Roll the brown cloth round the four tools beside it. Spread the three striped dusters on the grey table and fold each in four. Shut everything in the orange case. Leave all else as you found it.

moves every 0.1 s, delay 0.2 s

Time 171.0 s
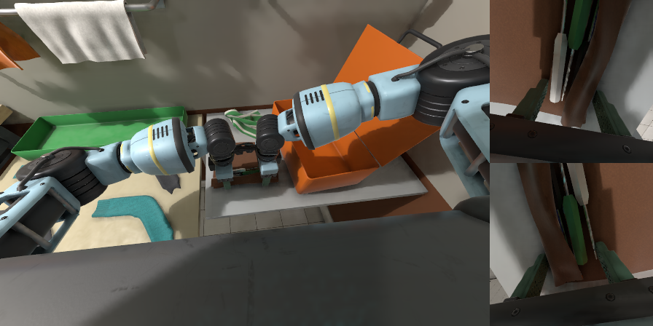C557 R517627320500600500487500599065e581532309 L484628318500600500513500401064e414568288 E494557

R500500500500500500495 L500500500500500500495
R500500500500500500495
L500500501
hold
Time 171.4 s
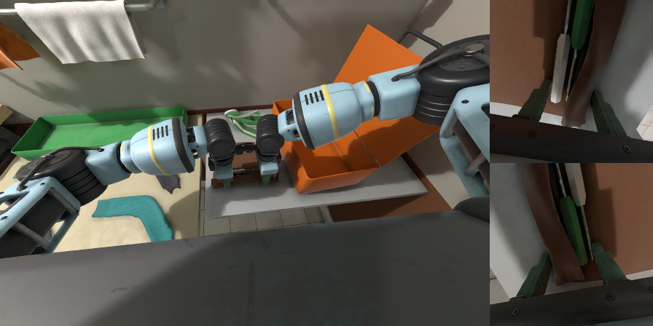C557 R517627320500600500487500599056e581532309 L484628318500600500513500401056e414568288 E494557

R500500501500500500495 L500500500500500500495
L500500500
hold
hold
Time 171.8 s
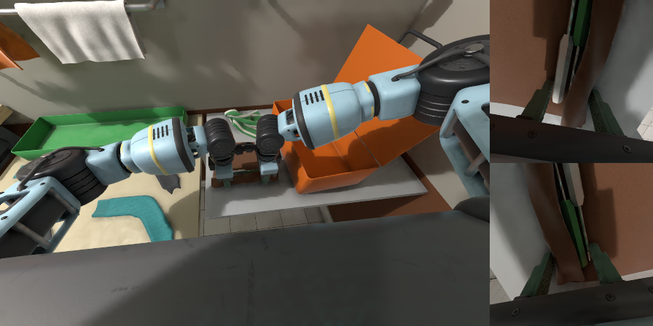C557 R517627321500600500487500599051e581532309 L484628318500600500513500401051e414568288 E494557

R500500500500500500495 L500500500500500500495
hold
R500500500500500500495 L500500500500500500495
L500500501
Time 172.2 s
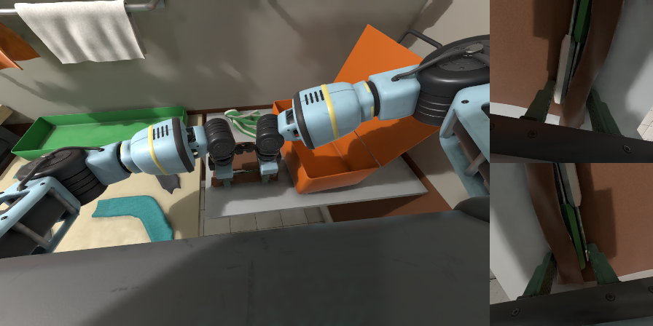C557 R517627321500600500487500599046e581532309 L484628318500600500513500401046e414568288 E494557

hold
hold
hold
hold
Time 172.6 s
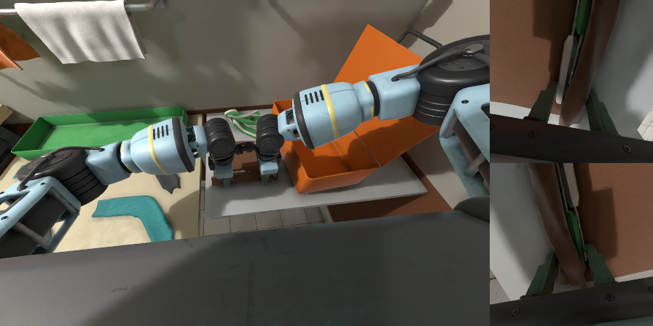C557 R517627321500600500487500599041e581532309 L484628318500600500513500401042e414568288 E494557

hold
hold
R500500501500500500496 L500500500500500500496
hold
R500500500500500500497 L500500500499500500495
